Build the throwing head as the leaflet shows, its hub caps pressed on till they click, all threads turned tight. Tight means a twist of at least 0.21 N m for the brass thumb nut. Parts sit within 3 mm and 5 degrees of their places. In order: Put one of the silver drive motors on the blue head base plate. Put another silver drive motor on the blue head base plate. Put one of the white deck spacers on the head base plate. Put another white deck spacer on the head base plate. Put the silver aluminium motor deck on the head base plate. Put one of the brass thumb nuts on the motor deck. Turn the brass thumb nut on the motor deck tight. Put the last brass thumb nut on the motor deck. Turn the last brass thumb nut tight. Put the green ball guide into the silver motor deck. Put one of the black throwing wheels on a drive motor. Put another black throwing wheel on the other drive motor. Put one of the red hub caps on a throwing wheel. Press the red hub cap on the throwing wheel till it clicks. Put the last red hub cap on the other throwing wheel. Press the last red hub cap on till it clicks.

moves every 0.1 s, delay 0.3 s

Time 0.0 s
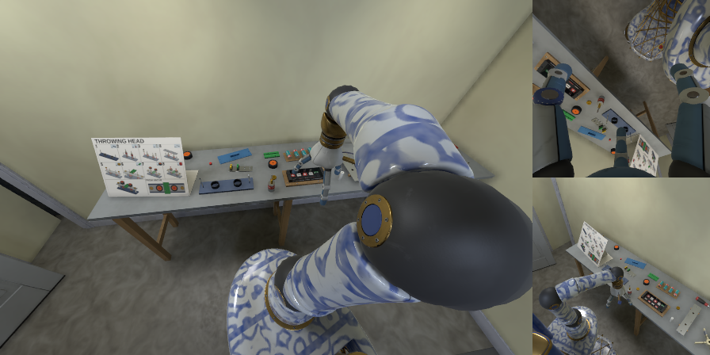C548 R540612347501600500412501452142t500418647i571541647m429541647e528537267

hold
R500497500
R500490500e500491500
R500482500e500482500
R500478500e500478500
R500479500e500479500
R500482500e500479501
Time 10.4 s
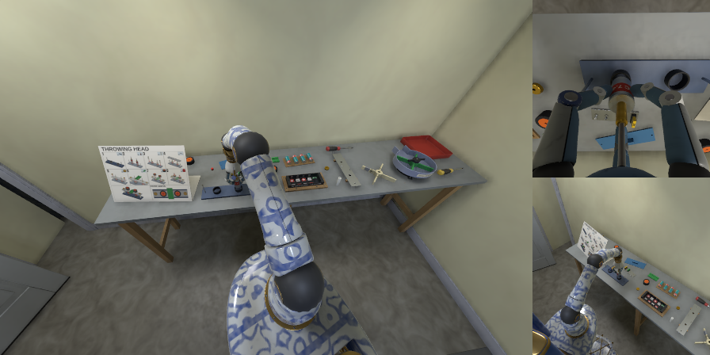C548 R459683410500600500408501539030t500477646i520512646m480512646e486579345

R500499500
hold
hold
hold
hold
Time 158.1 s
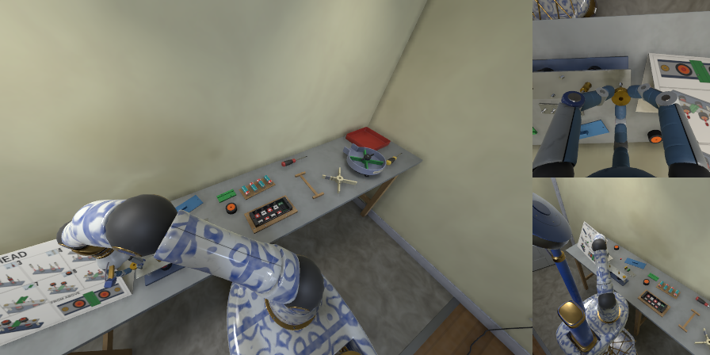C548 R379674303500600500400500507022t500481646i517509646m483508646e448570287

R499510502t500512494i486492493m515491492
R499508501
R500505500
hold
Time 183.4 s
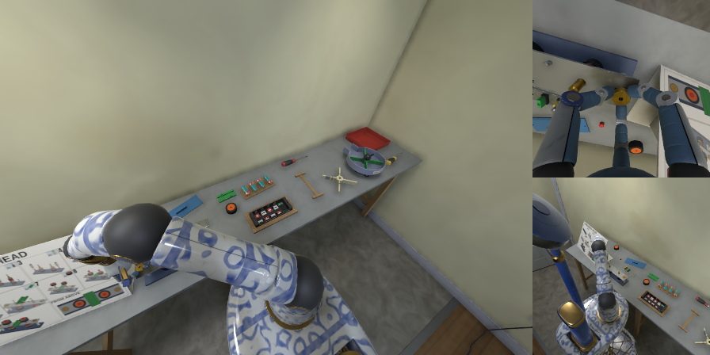C548 R379683304502600507401503488022t500481645i517508645m483510646e444575286

R500500500502555504500
R500500500501555504500
R500500500501555504500t500506497i490497496m510493495
R500500500501555503500t500502499i497499498m503498498
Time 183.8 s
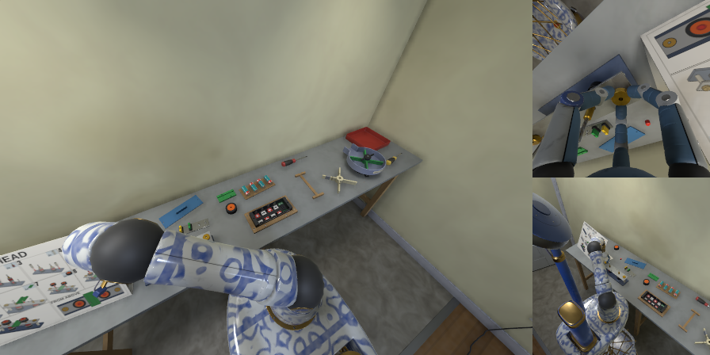C548 R379683304503600507424497565022t500481645i516508645m483510646e443576279

R500500500501554503500t500499500i501500500m500501500
R500500500501545503500t500498501i501500500m499500500
R500500500501533502500t500498500i501501500m499500500e499505487
R500500500501506500500t500498500i502501500m498500500
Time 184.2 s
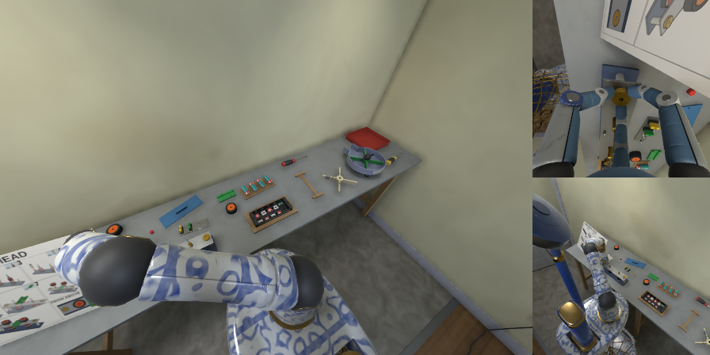C548 R379683304502600506488494599023t500481645i517509645m482510646e442578273

R500499500500478499500i501501500
R501496500499459498500m499500499
R501493501499449497500
R500494500500446496500t500499501i502502501m499501500
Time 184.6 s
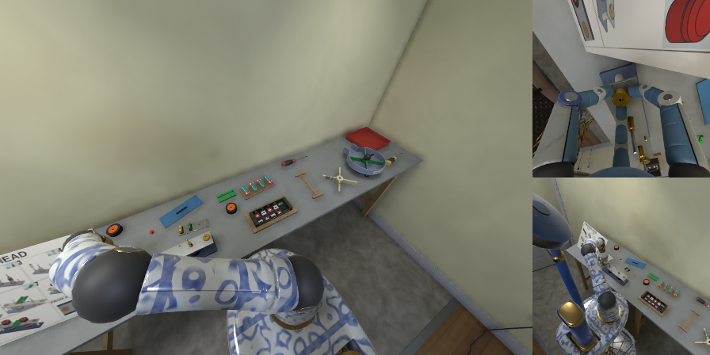C548 R379683304502600507526493596028t500478645i519510645m480512647e442580268

R500495500500445496500
R500496500499445496500t500498501
R500496501498445496500i501501500m499501500
R500498500499445496500i501501500
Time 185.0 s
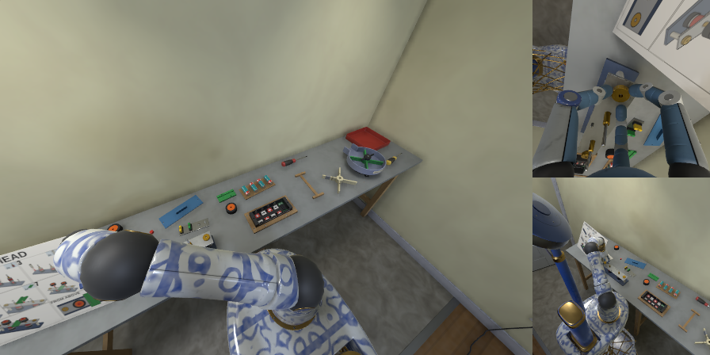C548 R379681304502600507462494592029t500477646i519510646m480512646e443576274

R500499500499445497500m499500500
R501499500499446497500e502498512
R501499501499445496500
R500500500499445496500
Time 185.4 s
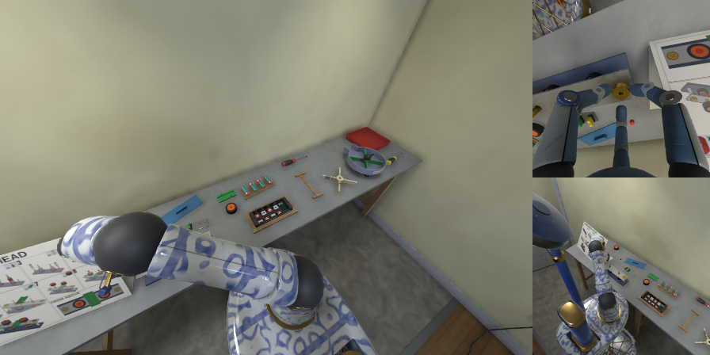C548 R379680304502600507403500523033t500475647i521512646m479513646e444574281

R500501500499446496500
R501501500499445496500
R500502500499445496500
R500503500499446496500
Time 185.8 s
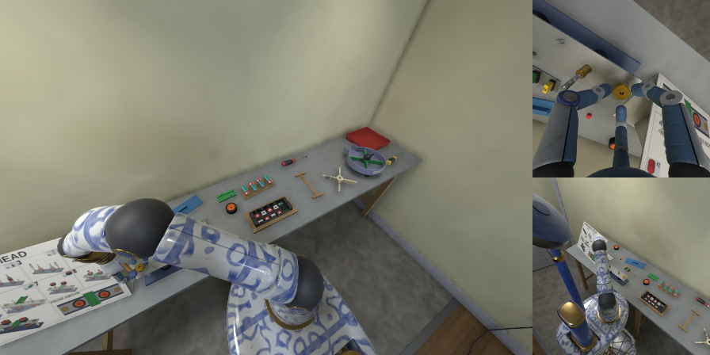C548 R379680304502600507418506443033t500475647i522512646m478512646e446573287

R500504500499446497500
R501506500498445497500
R501507500499446496500t500503500i498499500m502499500
R500504501499455497500t500505500i496498500m504498500
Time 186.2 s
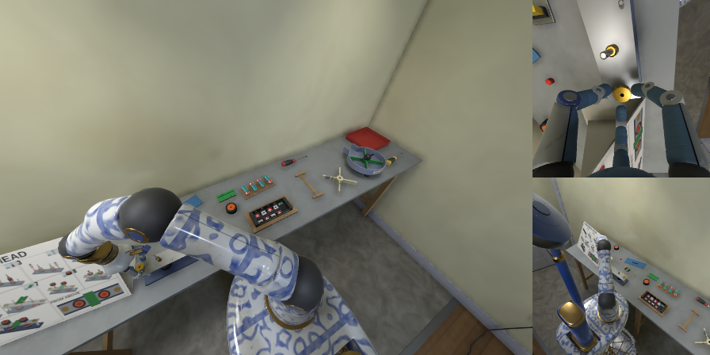C548 R379681304502600507487508401034t500475647i522512646m478512646e446574294

R500501500499465498500e500502506
R500500500500480499500t500502499i498499499m502499499
Rt500505498i494497497m507497497
Rt500509496i489494495m512494495
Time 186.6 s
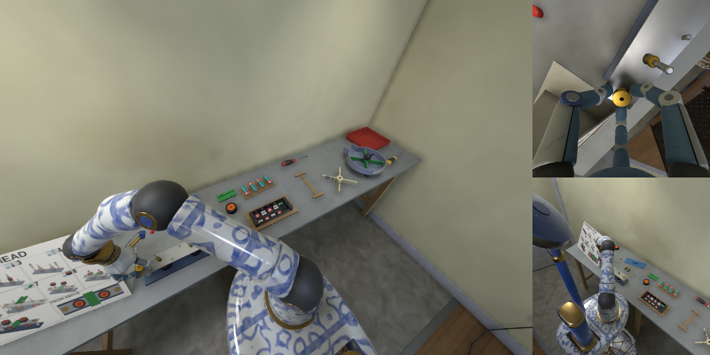C548 R379683304502600507558504418028t500479647i519511646m480511646e447577300

Rt500507497i491495496m510495496
hold
Ri491495496
R501498500m509495496
Rt500507497
Ri490495496m510495495
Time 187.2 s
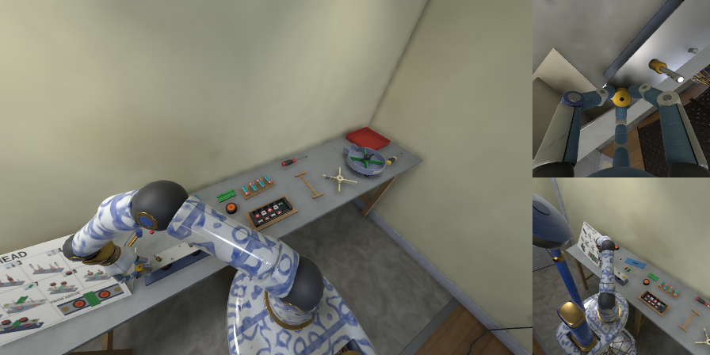C548 R379684304502600507566504425023t500481646i517510645m482510646e447577300

hold
Ri490495495m511494495
Rt500508497
R501498500500507500500i489494495
R501498500500521501500t500509496m512494494
R501499500500535502500
R501499500501546503500i488494494
R500498500501553504500t500510495m514493493
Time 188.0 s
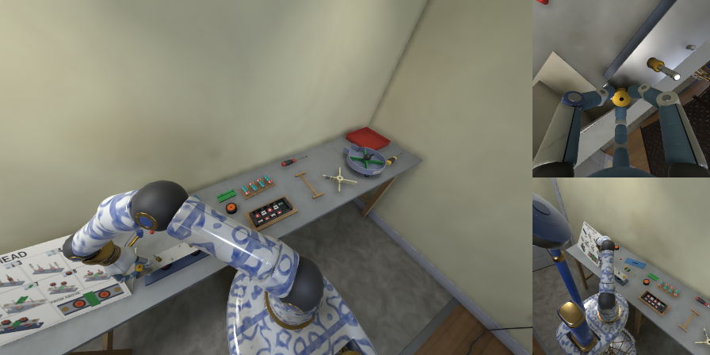C548 R379683304502600507559504420023t500481646i517509646m482510646e447577300

R500498500501555504500
R500499500501555503500i487494493
R500499500501554503500m513492493
R500498500502555504500
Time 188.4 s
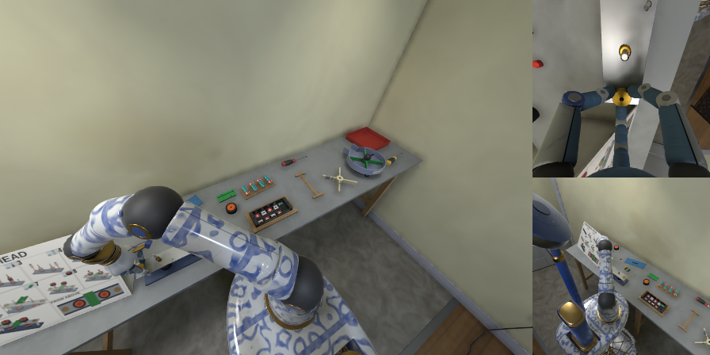C548 R379683304502600507491507401023t500482646i517509646m482510646e446576296

R500498500502555504500
R499499500501555504500
R499499500501555504500
R500499500501555503500e498501481
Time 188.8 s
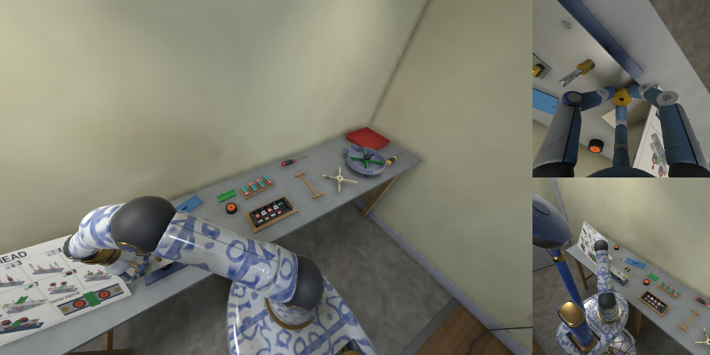C548 R379683304502600507427506432022t500482646i517509645m483510646e445575289

R500499500501554503500
R499499500502554504500
R500499500502555504500
R500499500501555504500
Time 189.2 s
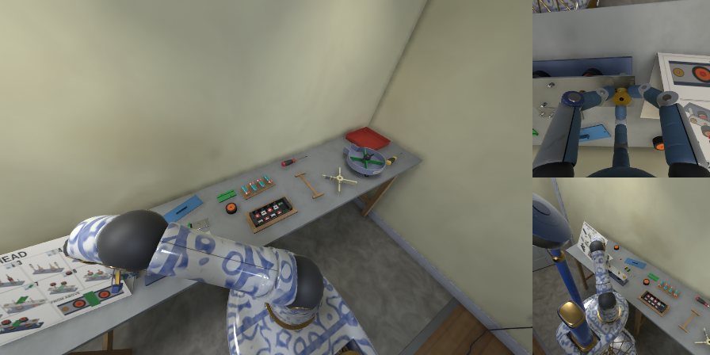C548 R379684304503600507400502509022t500481646i517509645m483509646e444576282

R500499501501555503500
R500499501501556503500t500505498i494497498m507497497
R500499500502554503500t500500501i500499500m501500500
R500499500502550503500t500499500i501500500m499500500
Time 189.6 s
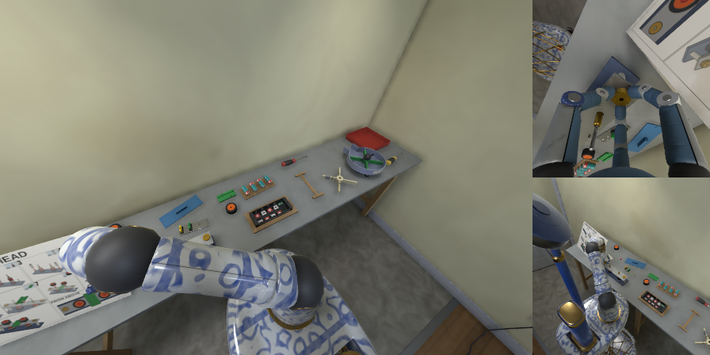C548 R379684304502600506448496585022t500481645i517509645m482509646e443577276

R500500500501541503500t500499499i501501499m499500499e498506486
Rt500498499i501502499m498500499
R501500500500491499500
R500498501500467498500i501501500
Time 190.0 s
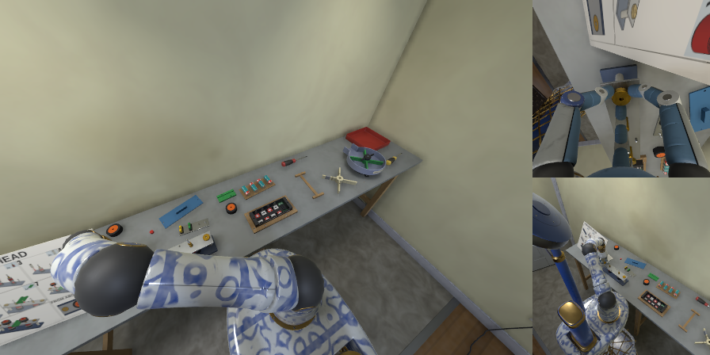C548 R379683304502600507523493597026t500480646i519509646m481510646e442579270

R500494500499453497500t500498501i501501501m499501501
R501493500499447497500t500498501i502501502m499502501
R501494500499445497500t500498501
R500495500499444496500
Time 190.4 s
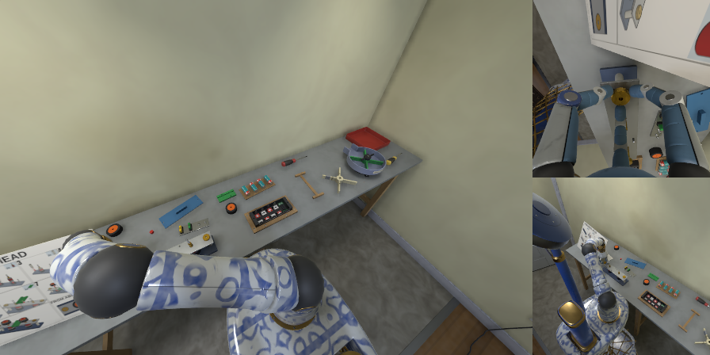C548 R379683304502600507511493599029t500478645i519511645m479510646e442579269

R500496500499445496500t500499500i501501500
R500497500499445497500t500499500
R500498501499446497500
R500499500499446496500
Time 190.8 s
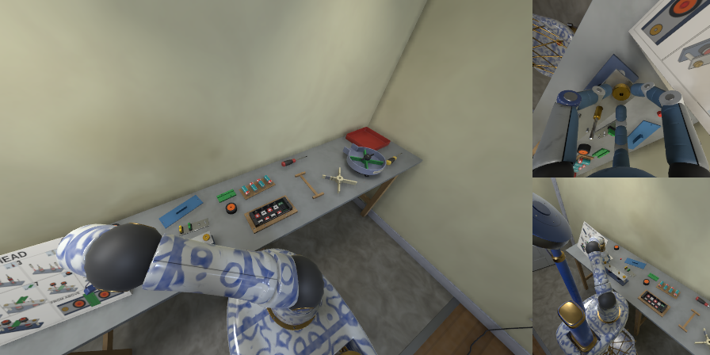C548 R379680304502600507427497568033t500476646i521512647m479512646e444575276

R500500500499446496500e501499512
R501500500499445496500
R501500500499445496500
R500501501499445496500
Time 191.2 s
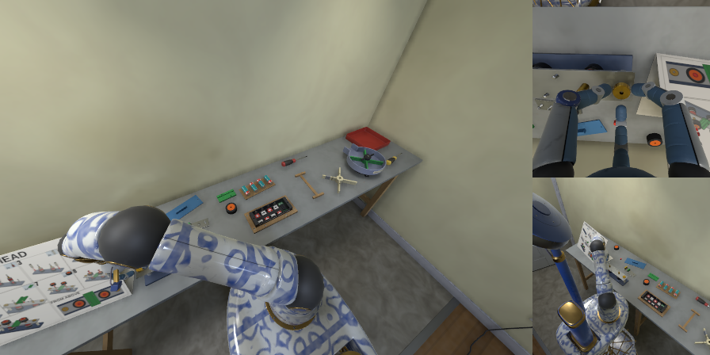C548 R379680304502600507400503491034t500475646i522513647m479512646e445574283

R500502501499445497500
R500502500499446497500
R501502500499446496500
R500505500499445496500
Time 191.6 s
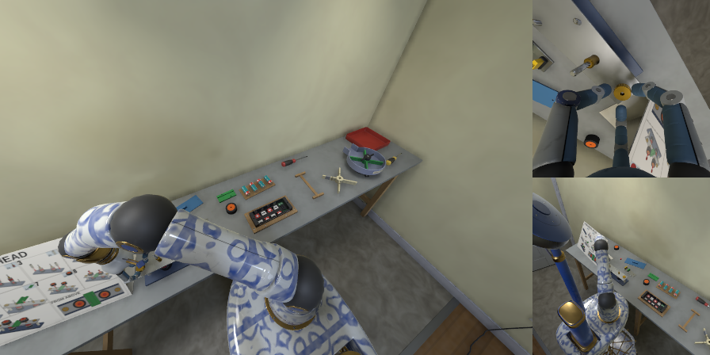C548 R379681304502600507440507420034t500475646i522513647m479512646e446574289

R500507500499446496500
R500506500499451497500t500505500i496498500m504498500e500506510
R500502500499459498500
R501500500499473498500i496498500
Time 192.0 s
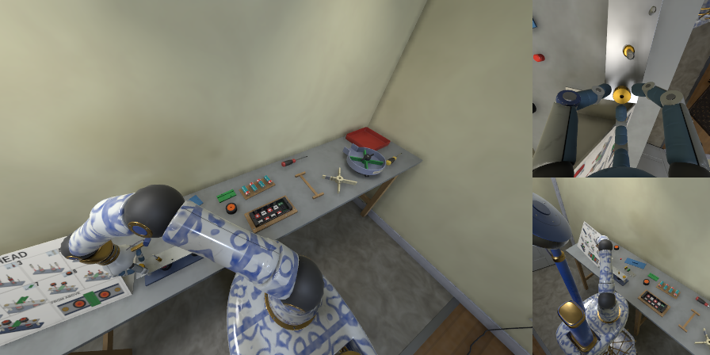C548 R379682304502600507519507402034t500475646i522513647m479512646e446575296

R501500500500488499500t500503499i496497498m504498498
R500500500500497500500t500506497i492495496m509495496
hold
Rt500506497i492496496m510495496
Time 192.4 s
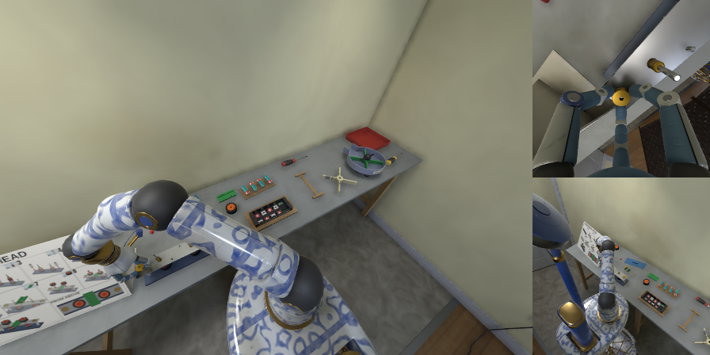C548 R379683304502600507566504425026t500480646i518511647m481510647e447577300

R501500501500508500500i491495496
R501500500500521501500t500506498
R500500500501535502500
R500500500501547503500t500507497m510494495
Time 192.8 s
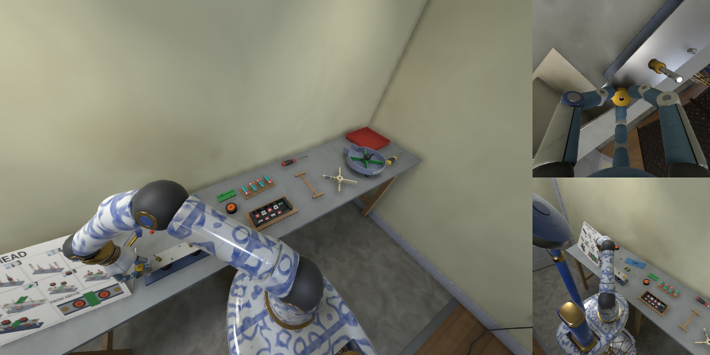C548 R379683304502600507565504424023t500481645i517510645m483510646e447577300

R500500500501553504500t500508496i489495495m512492494
R500500500501555504500t500509496i487495494m513491493
R500499500501555503500t500510496i486494494
R500500500501555503500
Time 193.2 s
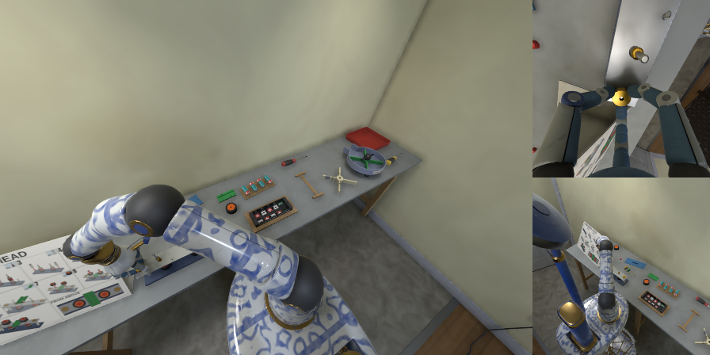C548 R379683304502600507513506401022t500481646i517509645m483510646e446576297

R500500500502555504500
R500500500502555504500e497499481
R500500500501555504500
R500500501501555504500
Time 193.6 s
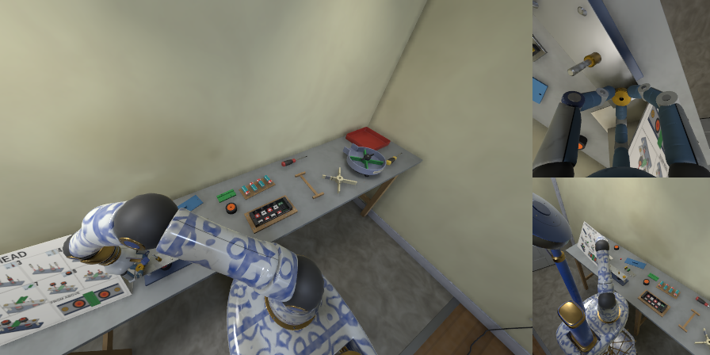C548 R379683304502600507435507424022t500482646i517509645m483510646e445575291

R500500501501555503500
R500500501501555503500
R500500501501554504500
R500500500501555504500
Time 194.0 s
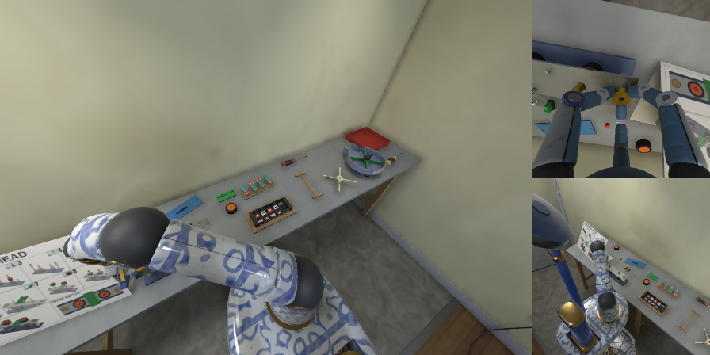C548 R379683304502600507400502498022t500481646i517509645m483510646e444575284

R500500500501555503500e497505481
R500500501502555503500
R500500500502555503500t500505498i493497497m507495497
R500500500501554503500t500501500i499500500m500501500
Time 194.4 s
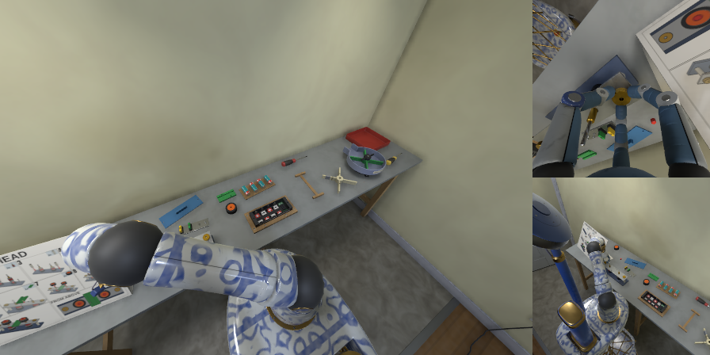C548 R379683304502600506424497565022t500482646i517509645m483510646e443576278

R500501501501550503500t500499500i501500500m499500500
R500501501502541503500t500498500i501501500m499500500
R500500500501520501500t500498500i501502500m498500500
R501500500500491499500t500498499i502502499m498501499
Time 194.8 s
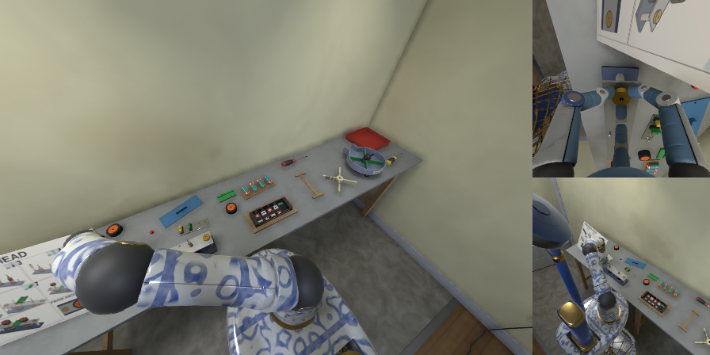C548 R379683304502600506507494600024t500481646i517509646m482511647e442579271

R501498500500468498500m498501499
R500494500499453497500t500499500i501500500
R500493500499447497500t500499501i501501501
R500494500499445497500t500498501i501501501
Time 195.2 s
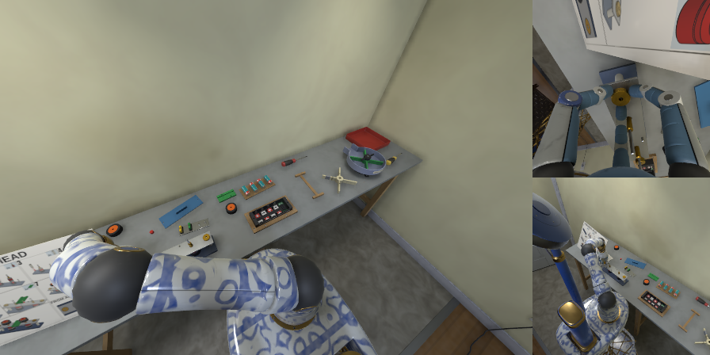C548 R379684304503600507519493598029t500478646i519511645m480511646e441580268

R500495500499445496500i501501501m499500501e503494512
R500497500499445496500e502496512
R500498500499445496500
R501498501499446496500i501501500
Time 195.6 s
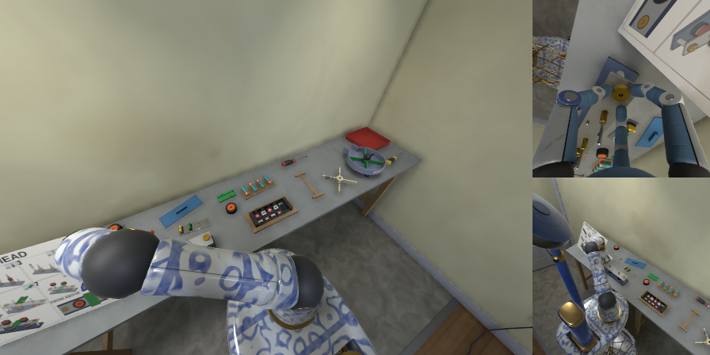C548 R379681304502600507452495588032t500476646i520512646m479512646e443576274

R500498501498445496500
R500499500498446497500
R500500500499446497500
R501500500499445496500
